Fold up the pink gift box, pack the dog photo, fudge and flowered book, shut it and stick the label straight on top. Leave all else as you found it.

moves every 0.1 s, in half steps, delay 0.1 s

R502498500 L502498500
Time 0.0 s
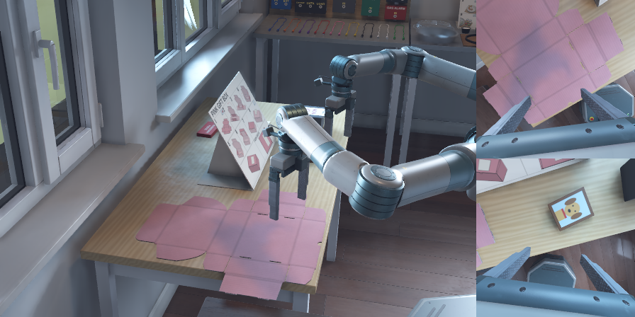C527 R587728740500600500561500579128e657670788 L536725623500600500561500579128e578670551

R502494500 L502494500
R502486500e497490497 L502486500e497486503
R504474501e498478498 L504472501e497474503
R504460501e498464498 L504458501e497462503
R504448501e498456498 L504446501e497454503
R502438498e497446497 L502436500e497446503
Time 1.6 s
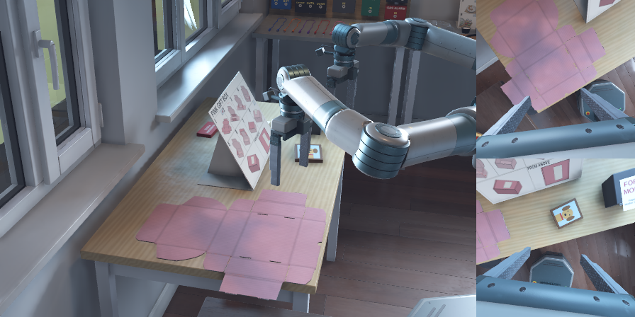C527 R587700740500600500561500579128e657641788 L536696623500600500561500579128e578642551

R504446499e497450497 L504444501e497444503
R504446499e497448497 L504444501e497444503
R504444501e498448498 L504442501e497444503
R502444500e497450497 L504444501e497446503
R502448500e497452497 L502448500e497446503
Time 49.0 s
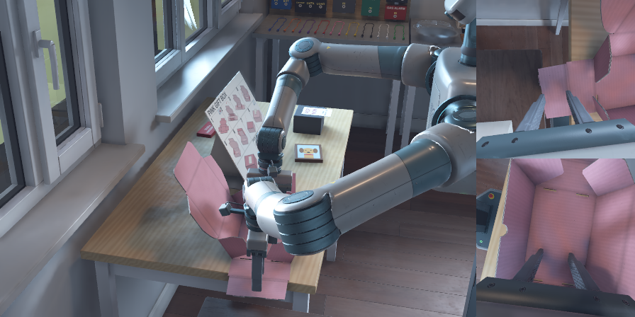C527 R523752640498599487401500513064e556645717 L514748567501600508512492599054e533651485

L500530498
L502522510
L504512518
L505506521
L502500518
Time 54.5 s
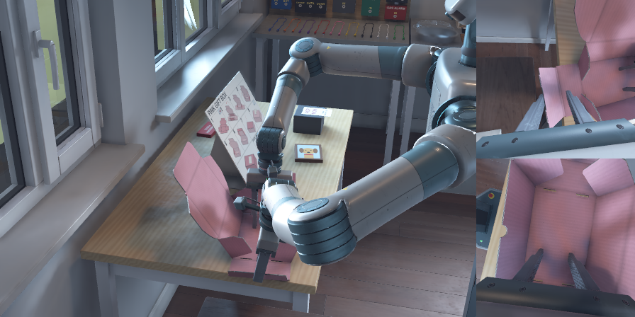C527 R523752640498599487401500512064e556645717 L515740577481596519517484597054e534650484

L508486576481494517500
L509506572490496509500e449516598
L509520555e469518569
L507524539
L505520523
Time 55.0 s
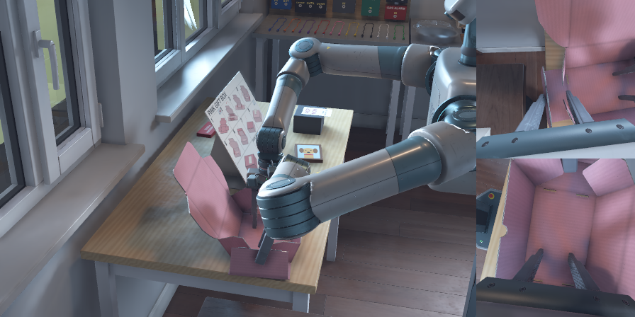C527 R523752640498599487401500512064e556645717 L516741590473596510514494599054e524653503

L503512503500500500500
L496508458494498501500
L490508416488496501500
L491508420488496501500
hold
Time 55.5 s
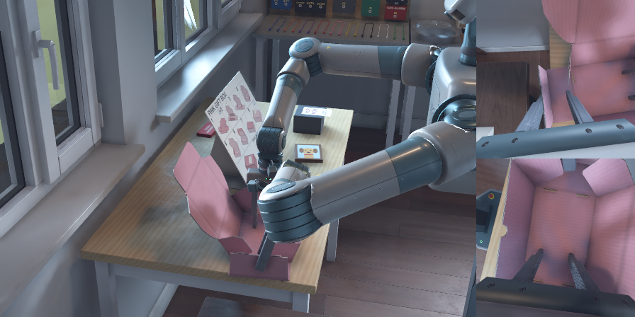C527 R523752640498599487401500512064e556645717 L515743581473596505513499599054e526653498

L499500486
hold
hold
L500498502500500500460
L502498501500500500460
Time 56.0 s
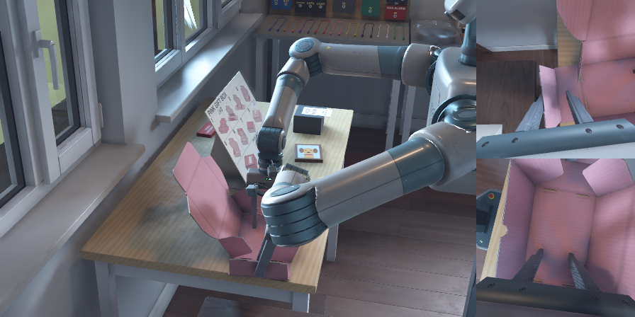C527 R523752640498599487401500512064e556645717 L515743579473596503512500599051e527653497

L503498503500500500464
L503496503
L502484501e495486505
L503464505e492472508
L504444516494498501500
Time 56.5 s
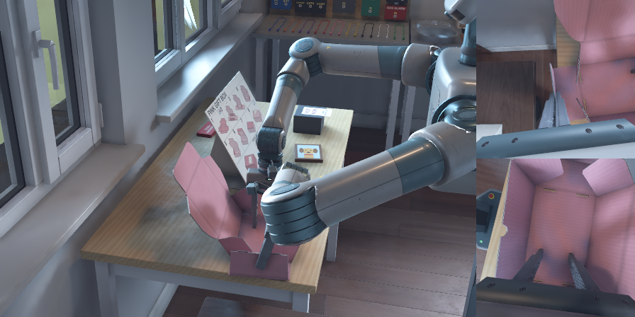C527 R523752640498599487401500512064e556645717 L515741580473596504513500599002e526651497

L505432530488496503500
L507430548480494503500
L509436564476492504500
L509448574474490504500
L510460578474488504500
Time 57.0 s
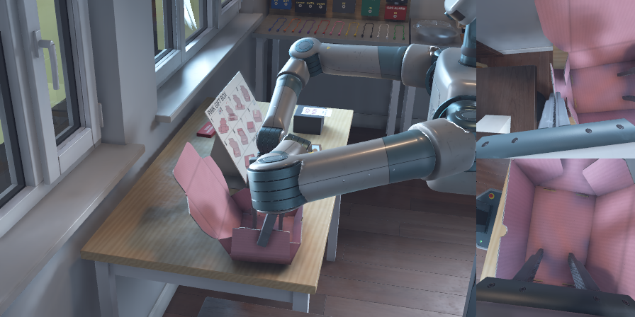C527 R523752640498599487401500512064e556645717 L517728590471595489511514598002e518643517

L509474572479488505500e474480642
L508486560482488504500e484490617
L505492538
hold
hold
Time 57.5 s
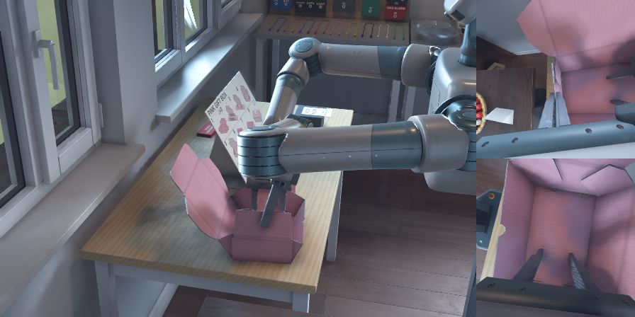C527 R523752640498599486401500512064e556645717 L518725601470592476507527596003e514641539

L499498496
L496502472508496500500
L493508442514498499500
L489522420520500499500
L489534416522500499500
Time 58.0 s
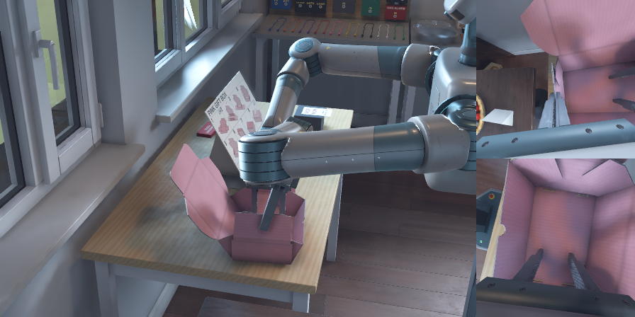C527 R523752640498599486401500512064e556645717 L517726594471594483509520597002e516642526

L492530440
L497518470508496500500
hold
L500498498
hold
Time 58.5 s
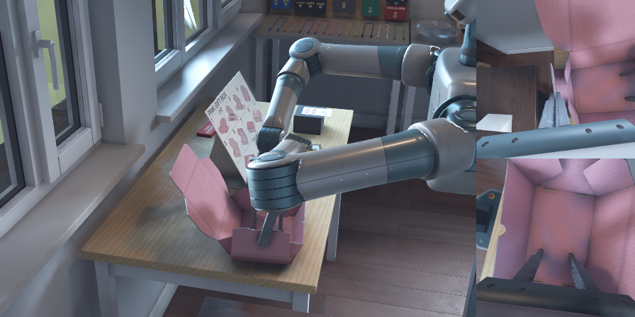C527 R523752640498599487401500512064e556645717 L516730587471595490511513599002e519645513

L500498498
R502514501500502500540 L500498498498496500540
R502514501500502500540 L500498498498496500540
R502514501498502500540 L500498500498496500540
R506514501498500500516 L502500501500498500519
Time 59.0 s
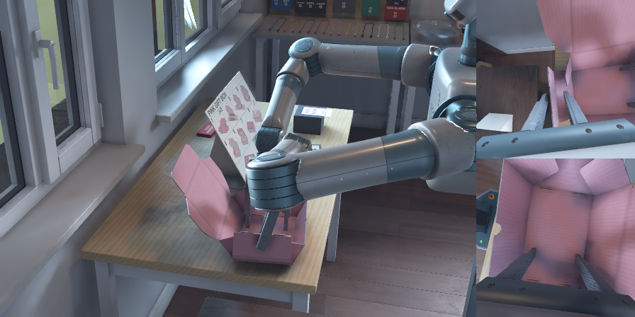C527 R523752640498599487401500513106e556645717 L516730586471595490509514599051e519644513

hold
R506514501500500500500 L502500500
L501492494508500500500
L503482485522504497500e526488428
L504456483528506497500
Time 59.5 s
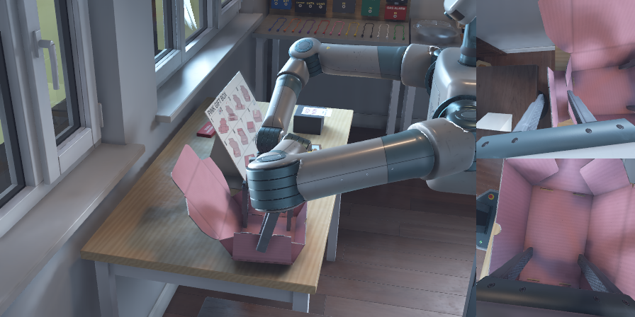C527 R522752640498599486401500513115e556645717 L516729586472596494509509599060e520644509

L505424486
R505490505498500500500 L504418472510502500500
R508450515492500502500 L504442437504500499500
R506408525489500505500e534446556 L508478402503500497500
R506376527485498508500e544426566 L512504384505502497500
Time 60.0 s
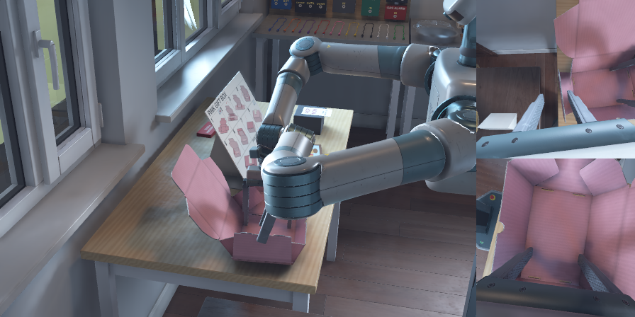C527 R523748642498599484401500513116e557644719 L516717578473596504511499599060e526637495

R507376537485498508500e553436570 L514536404506502499500
R505394556485498506500e568452580 L515574449506502499500e543538447
R499428584485498506500e580474588 L515606494
R497464610485498506500 L513620522503502497500
R497490601488500503500 L514602525
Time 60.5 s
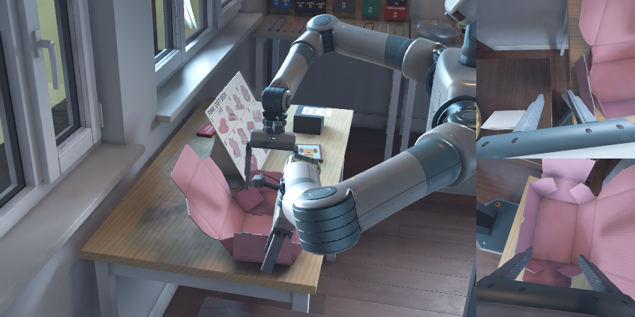C527 R523726656492596473401495511116e574631740 L519733565475596508513495599060e538646478

R501498564492500502500 L510560516504500499500
hold
hold
R502500500
hold
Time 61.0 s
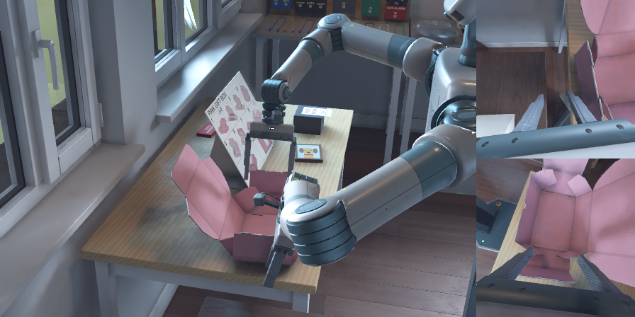C527 R523725664492595470401495511116e580633746 L520741567475596510513493599060e538651479

R502502501500500500508
R509512502500502498500 L502502508499502506500
R515524501499502496500 L502504516500504510500
R515532501 L503504520503504512500
R509532502500502498500 L503502520507504511500
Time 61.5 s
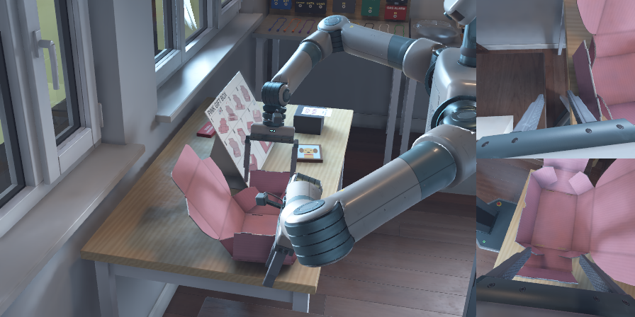C527 R524729664493595469401497512124e580635746 L520741569471595511515493599060e537652481

R504528501 L502498518509502512500
R502522500 L503494520511504514500
R502512500 L504484528514504517500
R503510497 L504476536518506523500
R503510493 L505470546521508528500e508524498
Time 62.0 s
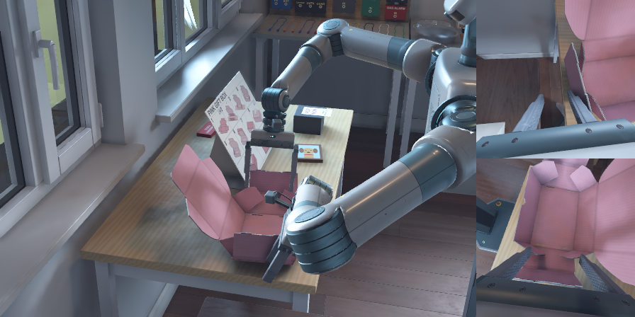C527 R524732664493595469401497513123e580637746 L521739574461590520518487597060e538656480

R504510489 L505470548521510530500
R503510487 L505480538517508521500
hold
hold
R505512497
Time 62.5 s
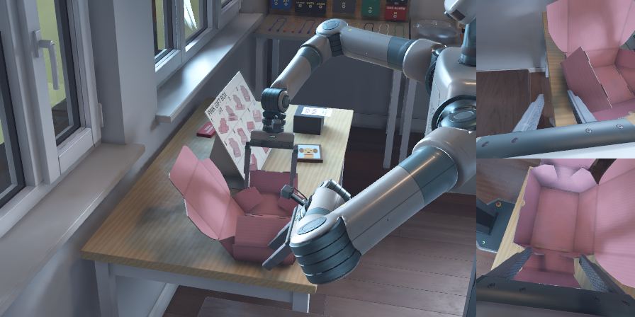C527 R524732663493595469401497513123e579637745 L521736581451581530525480595060e540660479

hold
hold
R508520490502500500460
R510526483502500500460
R511532479501500498460
R508528484499500496488
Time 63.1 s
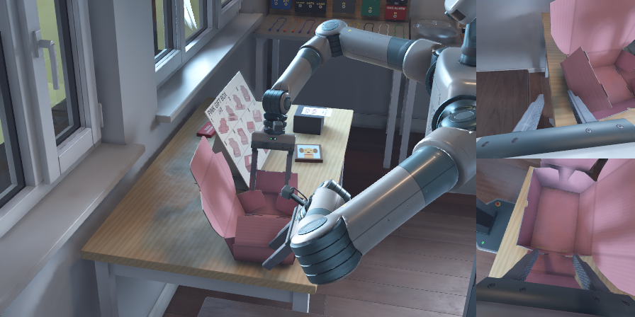C527 R525733661492595469401496513077e578638744 L521735581451581531525479595060e540660479

R508526490 L500498502
hold
hold
hold
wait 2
R506530492503500493470
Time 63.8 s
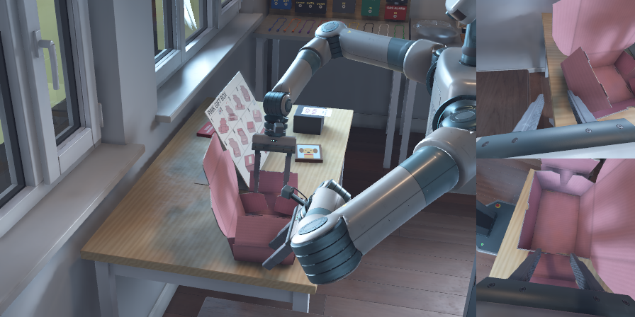C527 R525734659493594468401497513074e578638744 L521735581451581531525479595060e540660479

R507534484
R507534484
Re482502484
hold
hold
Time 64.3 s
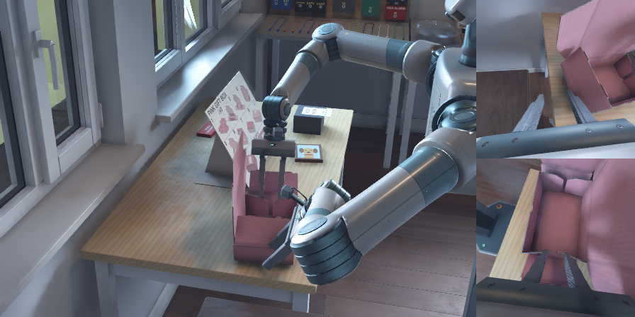C527 R525736657494595468401498512042e575639742 L521735581451581531525479595060e540660479

hold
hold
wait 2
L503488512506504501500
L506476525512508499500
L506474536518512498500
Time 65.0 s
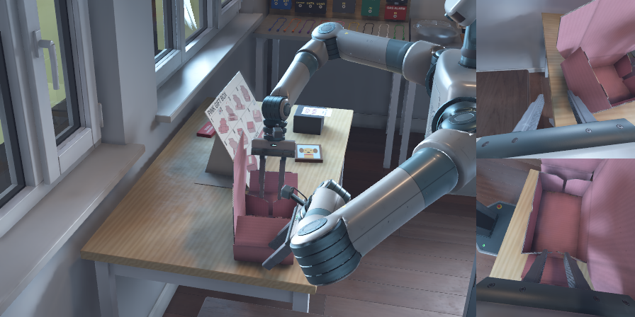C527 R525736657495595468401499513042e575639741 L521735581451581532526479594060e540660479

L506478544518512498500e504490493
L506490550516512498500e496498507
L505498556514508499500
R505516503 L507508558
L507514558504502499500
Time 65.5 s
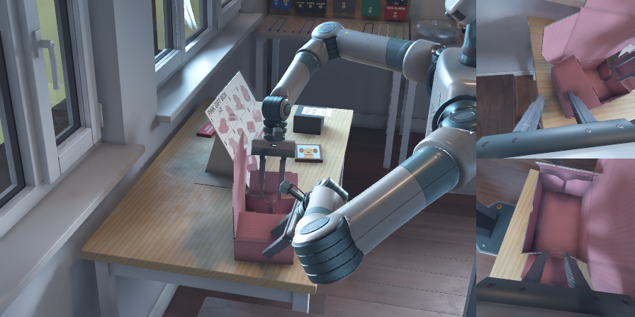C527 R525736657495595468401499513042e575638741 L522732591455577545533467588060e539661481

L508518553494498501500
L510518549486492501500
L511518538478486503500e443528614
L510516526472482504500
L508510515478486503500
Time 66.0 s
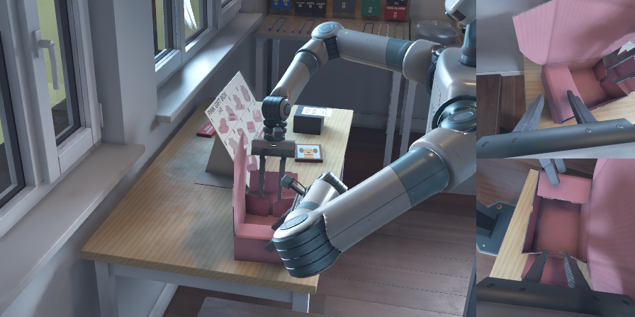C527 R525736657495595468401499513042e575638741 L524735601453580538529474592060e529667500

hold
hold
hold
hold
L504514499488492501478
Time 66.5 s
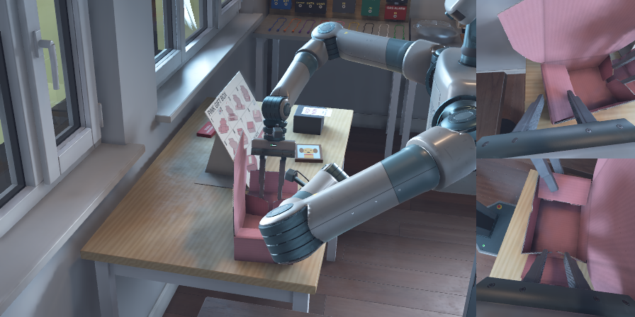C527 R525736657495595468401499512042e575638741 L525736603450582529524481595060e527668506

L506524501476486504500
L509532502468480503500
L509536502470482503500
L507538496480488501500e492522561
L504536491490494500500
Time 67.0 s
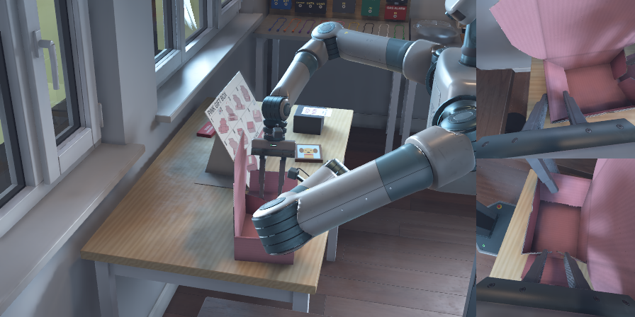C527 R525736657495595468401499513042e575638741 L525741602446584510514498599039e523674523

L500532482
L498520476
L499510478
hold
hold
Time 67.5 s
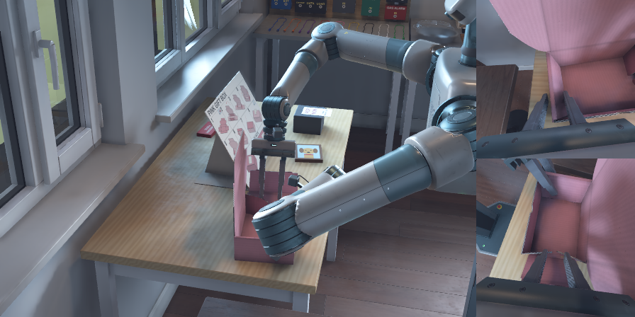C527 R525736657495595468401499512042e575639741 L525745599446584507513500599039e524675520

hold
R505516503503502497477 L501502496498500500461
hold
hold
R505516505503500497500
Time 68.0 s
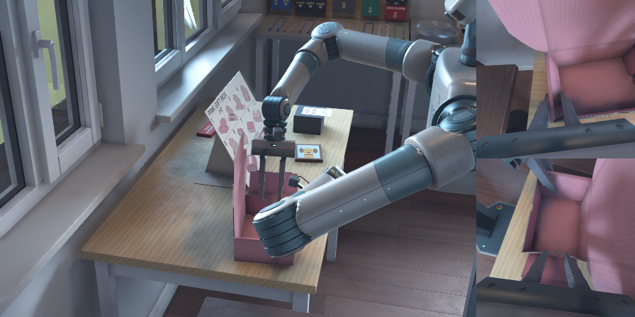C527 R525736657495595468401499513042e575638741 L525745599446584508513499599020e524675519

hold
hold
hold
hold
R510488500
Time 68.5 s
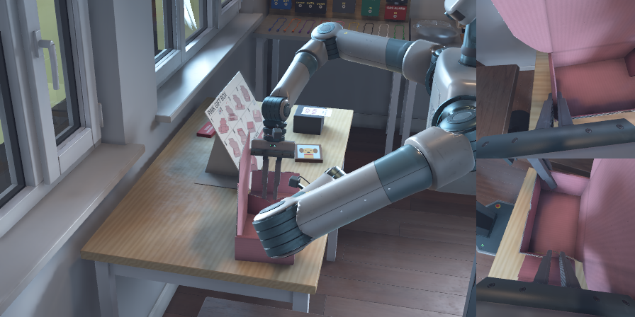C527 R525737657494595469401498513020e575639741 L526745598446584508514500599008e524675519

R510444500
R508426498
R501438498
R503472497 L500504500
hold
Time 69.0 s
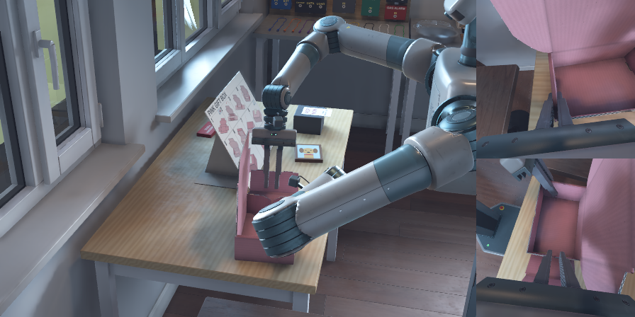C527 R526727657495595469401499513019e576633742 L525745599446584507513500599008e524675520

hold
hold
R503494462503528493497 L500504500500500500508
R504492423503556487496
R505490392504578481497
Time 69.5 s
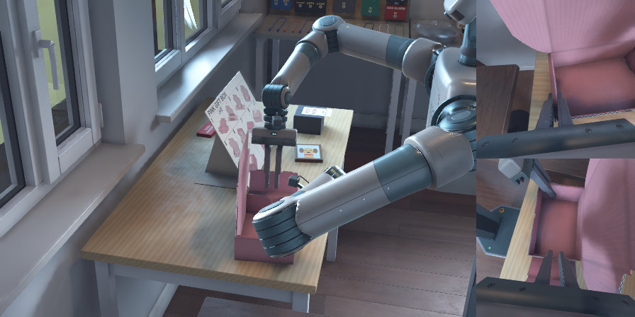C527 R526726654495595470402502521015e575633742 L525745599446584507513500599009e524675519

R506490384506584480500e419482408
R504490384505586478497e418480398
R498492387506586480500
R486500390505586478497 L501504498500500500508
R473504393504586481500
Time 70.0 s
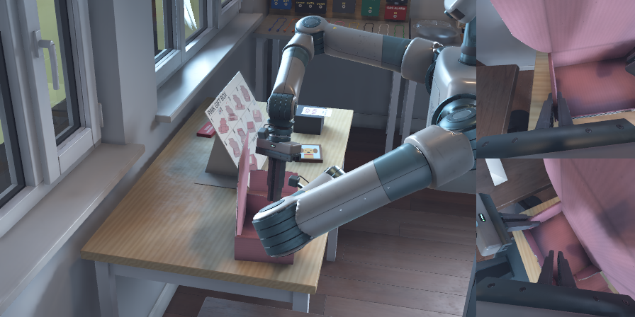C527 R525725628494597479439513578004e556629717 L525745599446584507513500599009e524674520

R463510396504586481497
R457512395504586481500e446514377
R453514396506586480500
R454516402504580481500
R467524432503558487500
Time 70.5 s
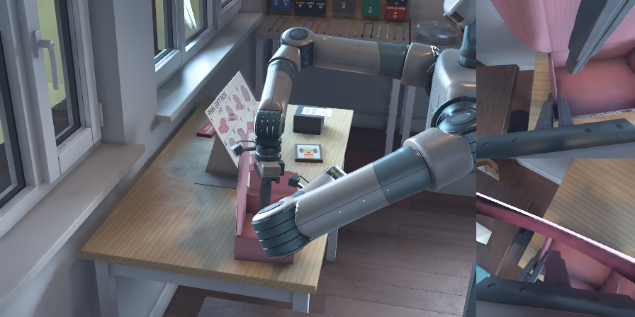C527 R516728606498599486499514599000e544632691 L525745599446584507513500599009e524675520

R485536464
R498542492
R502542501
R500536502
R500536502
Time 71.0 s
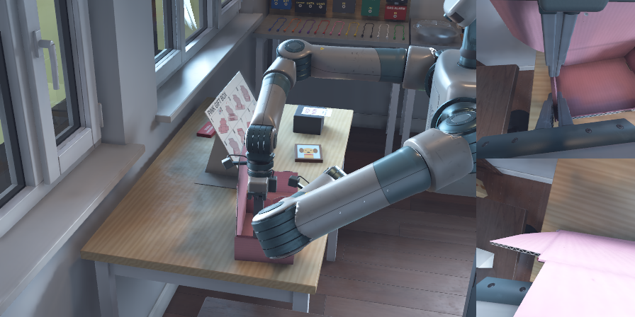C527 R514733601498599486513514598000e543637685 L525745599446584508513500599009e524675519

R500538502
L500502500498498500508
hold
hold
hold
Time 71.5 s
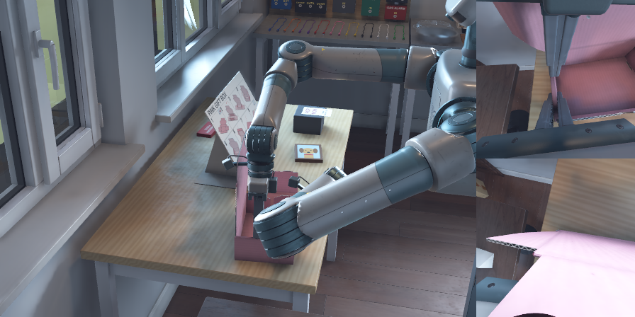C527 R514734601498599486513515598000e543638686 L525746599446584507513500599009e524675519

hold
hold
L500500500500500500510
L500500500500500500504
hold
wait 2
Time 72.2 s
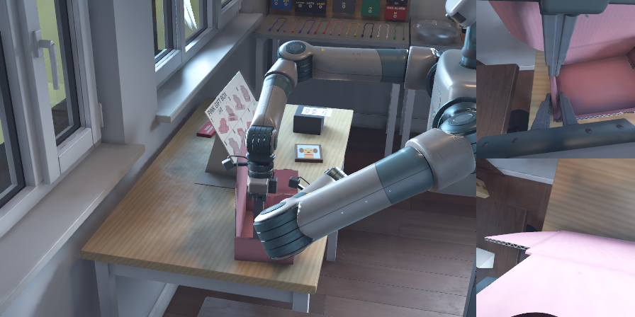C527 R514734601498599485513515598000e543639685 L526746598446584507513500599019e524676519

hold
hold
hold
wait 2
R505506513
R513462528502500501500
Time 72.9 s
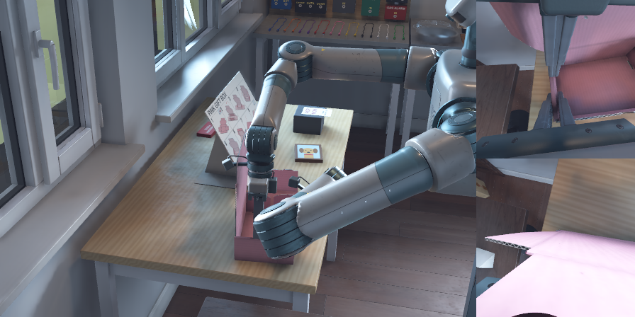C527 R514734601498599485513515598000e543638686 L525746599446584507513500599013e524676519

R526430560503500505500
R541416597503500512500e533426597
R553430629503500514500e550430624
R551454648503500514500e563446635
R543470656503500514500e574464639
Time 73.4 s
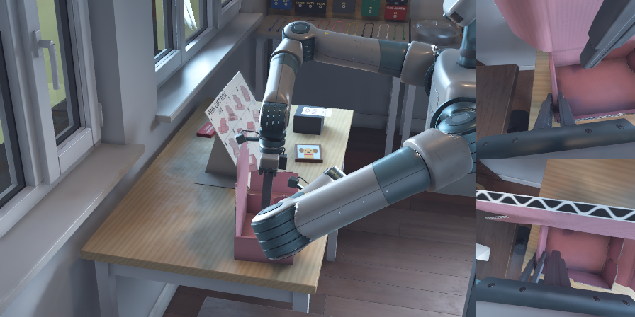C527 R520722618492599487512514598000e548628700 L525745598446584507513500599013e524675519

R538476660503500514500e584476636
R536480660505500513500e597478640
R536480660505500513500e605484631
R538482660505500513500e616492625
R537482658505500513500e627496622
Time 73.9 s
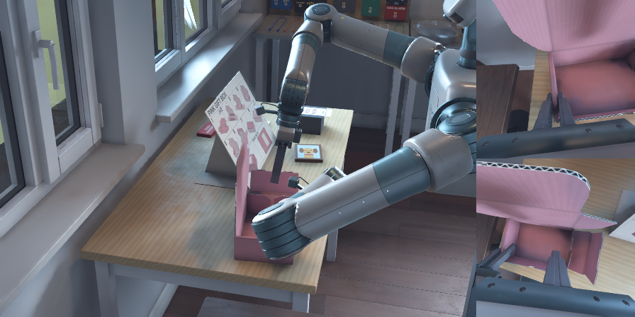C527 R528717652481598489511513599000e566621730 L525746599446584507513500599013e524676519

R539488657505500513500e638506615
R539492657503500514500e648512605 L502500500
R535522631503500514500
R523568587504500516500
R513616536506502515500
